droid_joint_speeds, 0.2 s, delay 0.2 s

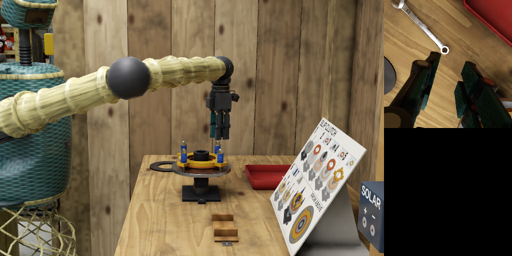R joints 110 23 81 93 -71 -89 38, 747 36 161, 0 -1 -100, 49 -87 0, 32. Torso joints 498. Base. Camera 881 -1688 512, -13 97 -19, 99 14 1

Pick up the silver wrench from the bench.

[-0.27, -0.25, 0.04, -0.11, -0.23, 0.06, -1.65, 0.72, 0.005, 0.000, 0.000, 0.00]
